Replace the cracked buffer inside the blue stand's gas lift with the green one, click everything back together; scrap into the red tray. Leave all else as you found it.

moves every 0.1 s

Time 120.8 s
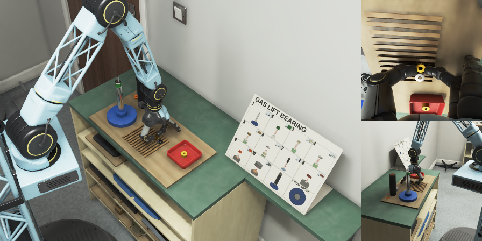C544 R474859598500600500574500567014t500478658i530607671m500515660r470605672e441682571

R500493500i500497502r500498501
Ri500497501r500497502
R500497500i500498501r500496502
R500492500i500498501r500497501
R498482501i500496502
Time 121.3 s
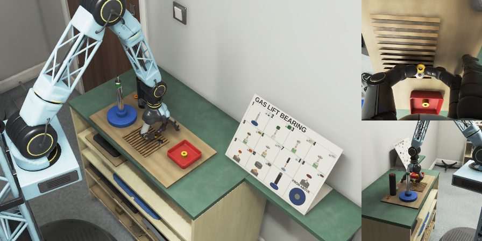C544 R474855598500600500574500567014t500478658i530603673m500515660r470600674e439680570

R494469504500502500500i500496502r500498501
R491460509500505500500r500496502
R486455513500507500500i500497501
R483455515500507500500
R480456517500507501500
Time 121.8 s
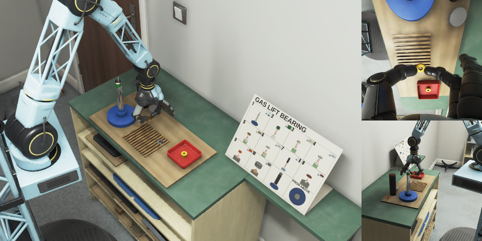C544 R467832604501600501581499559014t500478658i530598675m500515660r470596676e422667563

R479457519499507501500i500497501r500498500
R478458521499507500500
R476460522500507500500
R475461522500507501500
R475462522500507501500
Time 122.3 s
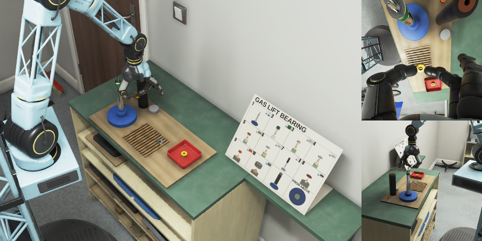C544 R454810615500600500588499548014t500478658i530595676m500515660r470594676e403658555

R473463524500507501500
R472464525499507501500
R472467525499506500500
R472471525500506500500
R475478521500505501500
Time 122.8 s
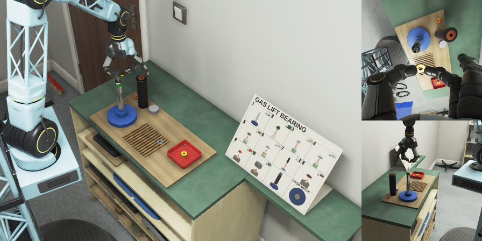C544 R440793627501600500593499537014t500478658i530595676m500515660r470594676e392654549

R480486517500504501500
R488496512
R492502507
R497504503
R499504501
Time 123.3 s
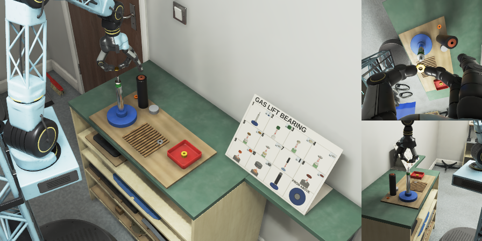C544 R434791632500600500594500534014t500478658i530595676m500515660r470594676e390654550

hold
R500501500
hold
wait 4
R500509500
R500517500
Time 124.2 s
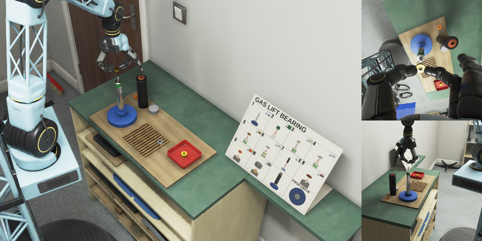C544 R434793632500600500594500534014t500478658i530595676m500515660r470595676e391654551

R500518500
R499513499
R499509499
R500506500
R501505500
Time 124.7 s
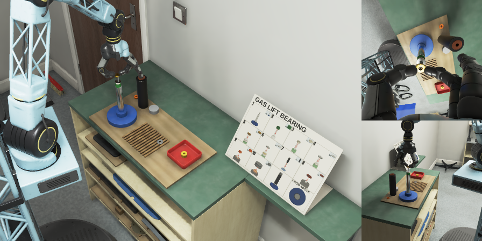C544 R434800632500600500594500534014t500478658i530595676m500515660r470594676e393655555

R500505500
R500503500
hold
hold
R500507500
